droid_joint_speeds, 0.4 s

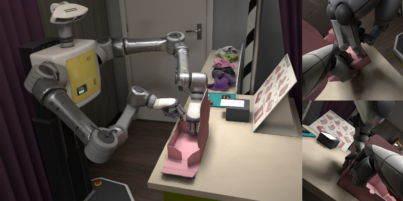R joints 56 26 -80 119 -9 -88 88, 577 76 930, 48 14 -87, 84 21 50, 0, tips 22 47 87, 18 53 135, 7 47 80, -10 44 71. L joints 81 48 -87 101 96 -49 -19, 631 87 876, -1 20 -98, -11 97 20, 4, tips 17 -38 132, 25 -58 134, 6 -59 133, -11 -59 130. Torso joints 692. Base. Camera 995 -1055 1581, -41 81 -41, 91 42 -7

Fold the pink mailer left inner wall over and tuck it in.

[-0.03, 0.00, -0.02, -0.04, -0.03, 0.04, 0.01, 1.00, 0.000, 0.000, 0.000, 0.000, -0.003, -0.003, 0.000, 0.000, 0.000, 0.000, 0.000, 0.000, 0.00, 0.00, 0.00, -0.01, 0.01, 0.00, -0.01, 0.99, 0.000, 0.000, 0.000, 0.000, 0.000, 0.000, 0.000, 0.000, 0.000, 0.000, 0.000, 0.000, -0.001, 0.000, 0.000, 0.000]
